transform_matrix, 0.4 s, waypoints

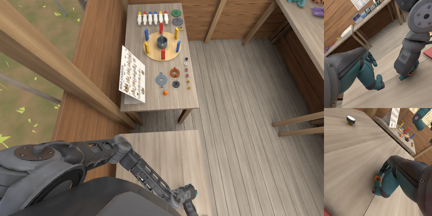R -17 -254 2, -1 1 -100, 73 69 0, 8, tips 17 30 107, 18 61 108, 7 44 65, -10 42 58. L 60 -214 150, 0 1 -100, -49 87 1, 18, tips 17 -24 107, 17 -70 108, 6 -43 74, -10 -40 66. Base. Camera 208 24 996, 30 15 -94, 44 -90 0
right matrix: -0.688 0.726 -0.006 -0.017 0.726 0.688 0.012 -0.254 0.013 0.004 -1.000 0.002; gripper: 0.008; thumb: 0.017 0.030 0.107; index: 0.018 0.061 0.108; middle: 0.007 0.044 0.065; ring: -0.010 0.042 0.058
left matrix: -0.870 -0.492 -0.002 0.060 -0.492 0.870 0.007 -0.214 -0.001 0.007 -1.000 0.150; gripper: 0.018; thumb: 0.017 -0.024 0.107; index: 0.017 -0.070 0.108; middle: 0.006 -0.043 0.074; ring: -0.010 -0.040 0.066
base: 0.000 0.000 0.000

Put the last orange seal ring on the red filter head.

right matrix: -0.608 0.794 -0.005 -0.038 0.794 0.608 0.012 -0.255 0.012 0.003 -1.000 0.063; gripper: 0.000; thumb: 0.017 0.032 0.105; index: 0.019 0.055 0.106; middle: 0.007 0.045 0.065
left matrix: -0.870 -0.492 -0.003 0.057 -0.492 0.870 0.007 -0.213 -0.001 0.007 -1.000 0.151; thumb: 0.018 -0.024 0.107
